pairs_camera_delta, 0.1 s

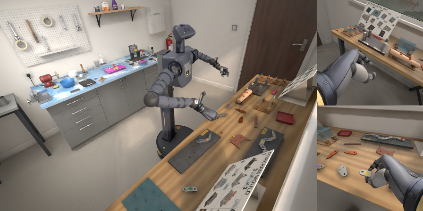R 416 86 1143, 49 41 77, 70 35 -62, 8, tips 15 31 124, 16 64 125, 7 45 63, -10 41 57, -22 42 51. L 712 -316 1630, 3 95 -31, -100 6 7, 15, tips 15 -26 124, 15 -68 126, 7 -43 74, -10 -40 66, -21 -39 60. Base. Camera 824, -9 -82 -56

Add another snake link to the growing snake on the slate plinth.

R: position x=-10 y=-16 z=-48 rotation rx=-0.2 ry=-0.2 rz=+0.4 grip=-8 thumb thumb_x=+1 thumb_y=+11 thumb_z=-3 index index_x=+1 index_y=-11 index_z=-3 middle middle_x=+0 middle_y=-1 middle_z=+0 ring ring_x=-1 ring_y=+2 ring_z=-1 little little_x=+0 little_y=+0 little_z=+0 | L: position x=+0 y=+0 z=+0 grip=+1 thumb thumb_x=+0 thumb_y=+0 thumb_z=+0 index index_x=+0 index_y=+0 index_z=+0 middle middle_x=+0 middle_y=+0 middle_z=+0 little little_x=+0 little_y=+0 little_z=-1
